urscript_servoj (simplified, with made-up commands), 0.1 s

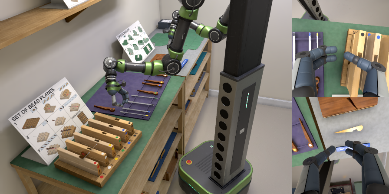R joints -11 17 91 43 -107 88, 553 -53 173, 11 5 -99, 41 -91 0, 24, tips 0 -21 145, 12 20 146, -12 20 146. L joints 60 10 93 -49 -96 -141, 175 627 157, -43 -20 -88, -48 88 3, 15, tips 0 16 129, 12 -15 131, -12 -15 131. Torso joints 830. Base. Camera -856 1172 972, 69 -46 -55, -60 -80 -8
right: servoj([-0.1888, 0.2985, 1.5884, 0.7434, -1.8629, 1.5303])
right: rq_move(207)
right: set_thumb([0.000, -0.021, 0.145])
right: set_index([0.012, 0.020, 0.146])
right: set_middle([-0.012, 0.020, 0.146])
left: servoj([1.0515, 0.1817, 1.6252, -0.8588, -1.6830, -2.4583])
left: rq_move(226)
left: set_thumb([0.000, 0.016, 0.129])
left: set_index([0.012, -0.015, 0.131])
left: set_middle([-0.012, -0.015, 0.131])
set_torso([0.830])
set_base([0.000, 0.000, 0.0000])

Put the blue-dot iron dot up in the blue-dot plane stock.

right: servoj([-0.1883, 0.2979, 1.5895, 0.7437, -1.8628, 1.5299])
right: rq_move(206)
left: servoj([0.9987, 0.0036, 1.8133, -0.7485, -1.6676, -2.2660])
left: set_thumb([0.000, 0.017, 0.129])
set_base([0.000, 0.000, -0.0003])
